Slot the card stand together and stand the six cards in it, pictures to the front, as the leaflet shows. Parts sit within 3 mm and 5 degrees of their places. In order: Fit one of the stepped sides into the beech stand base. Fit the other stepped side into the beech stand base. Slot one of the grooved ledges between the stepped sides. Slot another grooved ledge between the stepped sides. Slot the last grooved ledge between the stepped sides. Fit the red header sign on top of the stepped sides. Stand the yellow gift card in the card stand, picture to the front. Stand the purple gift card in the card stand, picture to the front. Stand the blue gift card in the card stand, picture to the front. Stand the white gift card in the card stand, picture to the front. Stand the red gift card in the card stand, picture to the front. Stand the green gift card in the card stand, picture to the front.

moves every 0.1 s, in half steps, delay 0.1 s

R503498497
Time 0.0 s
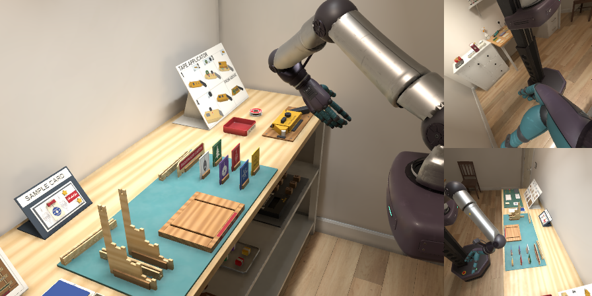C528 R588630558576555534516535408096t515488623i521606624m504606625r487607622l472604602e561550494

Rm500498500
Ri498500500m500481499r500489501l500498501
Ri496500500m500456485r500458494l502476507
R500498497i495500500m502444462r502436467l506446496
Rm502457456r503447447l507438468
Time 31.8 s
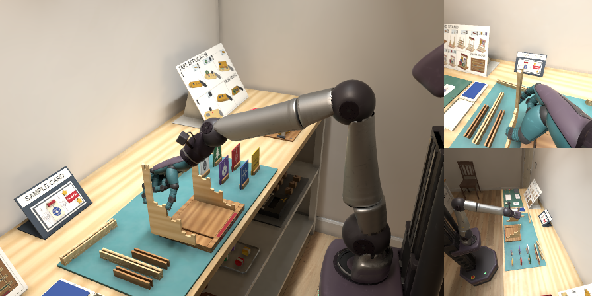C528 R453661482477582448412505547037t515512625i515581625m506545563r490543556l478542550e566588465

R556524566
R535530538
R516526518
hold
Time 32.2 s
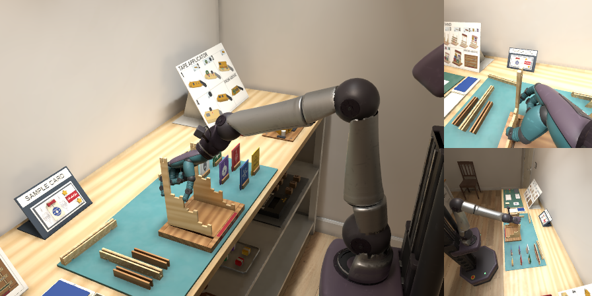C528 R461664492477582447412506547037t515512625i515581625m506545563r490543556l478542550e569588466

R503506503501500499500
hold
hold
hold
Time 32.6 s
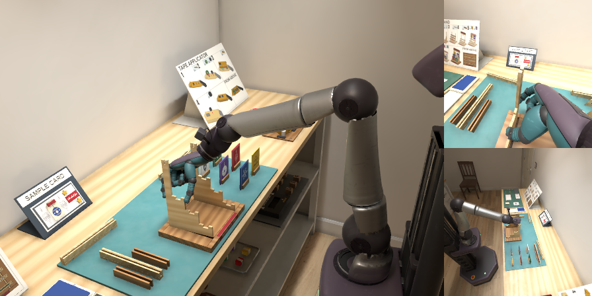C528 R462665493478582447412506547037t515512625i515581625m506545563r490543556l478542550e568588467

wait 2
R503500500503500500500
R503500500506500497500
R501500499507500495500
R501502499506500497500
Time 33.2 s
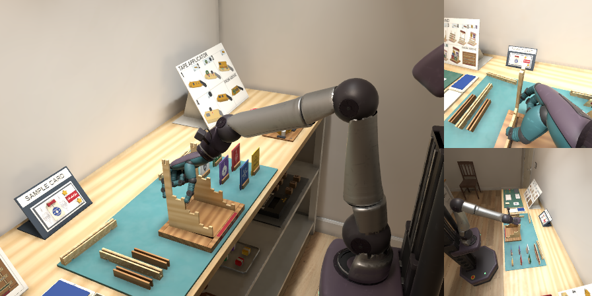C528 R462665493478583449412506547037t515512625i516581625m506545563r490543556l478542550e568588466

R501504499504500498500
R503508500
R503512500
R501516499
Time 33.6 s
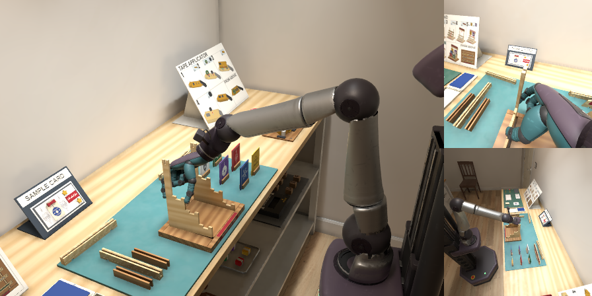C528 R462666493479584451412506547037t516511625i516581625m506545563r490543556l478542550e568588466

R501498499
hold
hold
hold
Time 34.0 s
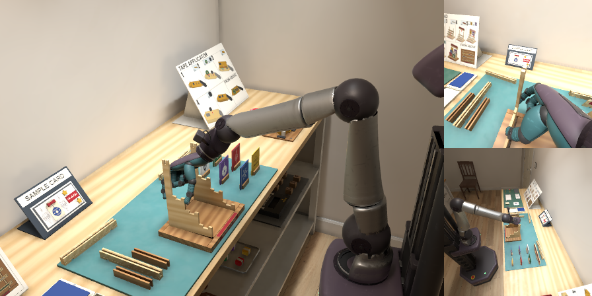C528 R462666493479585451412506547037t516511625i516581625m506545563r490543556l478542550e568588466

hold
hold
R504490498
R504482498
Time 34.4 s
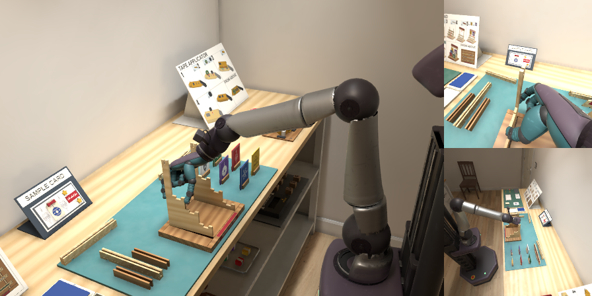C528 R462666493479585451412506547037t515512625i516581625m506545563r490543556l478542550e568588466

R504482498
R503486500
hold
hold
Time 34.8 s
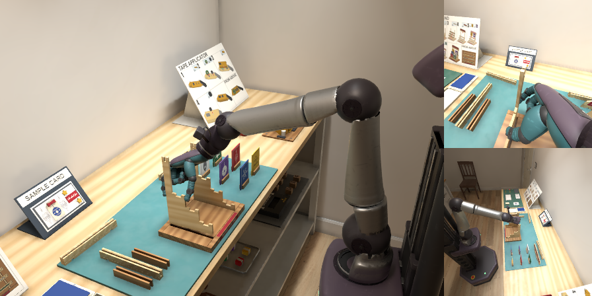C528 R462664493479585451412506547037t515512625i516581625m506545563r490543556l478542550e569588465

hold
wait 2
R501500499503500500500
R500502500506498500500
R500504500507498501500
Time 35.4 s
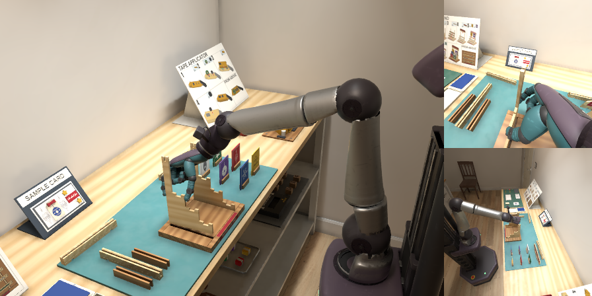C528 R462663493479585451412506547037t515512625i516581625m506545563r490543556l478542550e569588465

R501506501506498500500
R503508500
R503510500
R503510500
